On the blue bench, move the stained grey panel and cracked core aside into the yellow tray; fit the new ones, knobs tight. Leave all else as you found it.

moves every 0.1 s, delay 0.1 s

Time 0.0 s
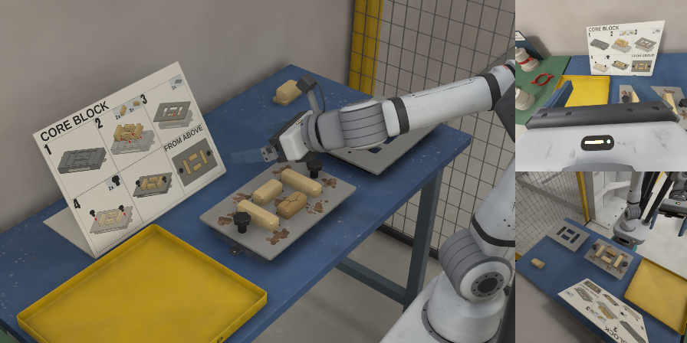C536 R498691535422545544552506585110e635657527

hold
B497500500
B489500500
B479500500
B469500500
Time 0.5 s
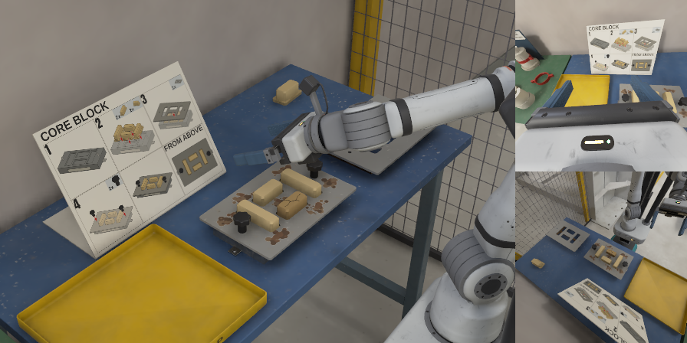C536 R500691533422546544552506585110e636657525

B460500500
B454500500
B452500500
B451500501
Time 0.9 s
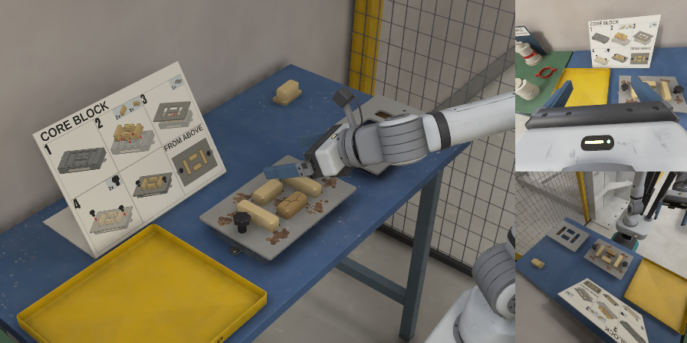C536 R514691522422545544552506585110e649657516

B453500501
B458500501
B465500501
B474500501
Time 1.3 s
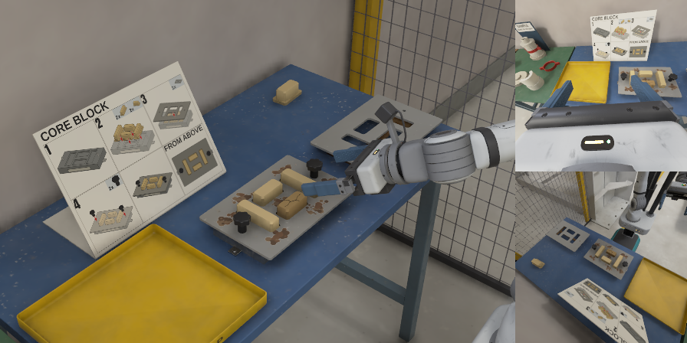C536 R529691510422545544552506585110e664657504

B485500501
hold
hold
hold
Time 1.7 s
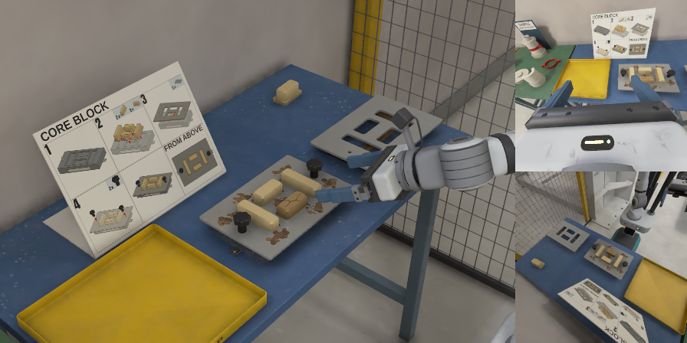C536 R533691507422545544552506586110e670657499

hold
R495507509484514505460 B500500500
R490514518468528511460
R486519522462535514460
